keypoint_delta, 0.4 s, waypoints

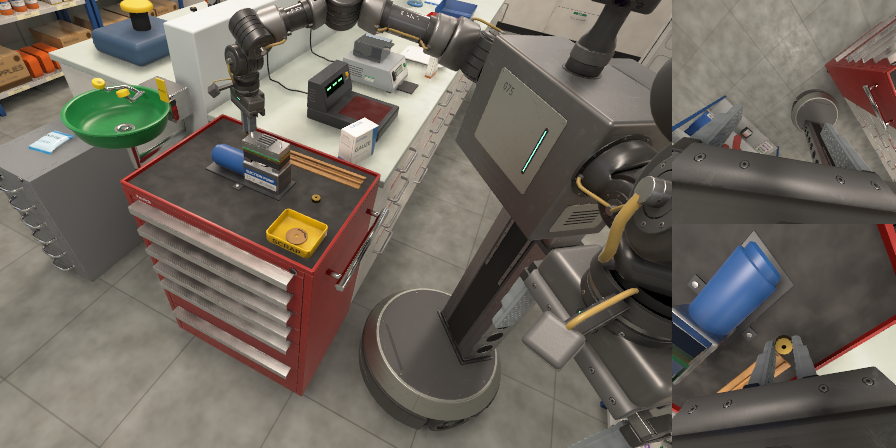R -189 607 935, 0 100 0, -60 0 80, 24. L 220 320 136, 0 100 0, -21 0 98, 110. Camera 1576, 7 72 69, 100 -10 0

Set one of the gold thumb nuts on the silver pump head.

R511425456495499531508499472 L500500500
